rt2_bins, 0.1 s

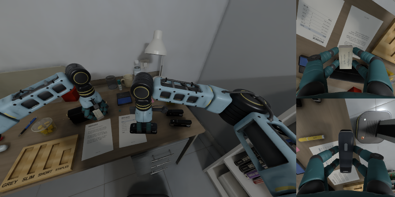R 395 16 142, 0 0 -100, -100 1 0, 26, tips 19 -20 131, 19 22 131, -19 22 131, -19 -21 131. L 468 256 141, 0 1 -100, -66 75 1, 29, tips 19 23 131, 19 -22 131, -19 -22 131, -19 23 131. Base. Head 0 42. Camera 139 0 543, 74 0 -67, 0 -100 0

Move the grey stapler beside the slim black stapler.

0 128 127 128 128 128 128 229 128 128 128 128 128 128 128 128 128 128 128 128 128 127 128 128 128 128 222 128 128 128 128 128 128 128 128 128 128 128 128 130 114 123 128 128
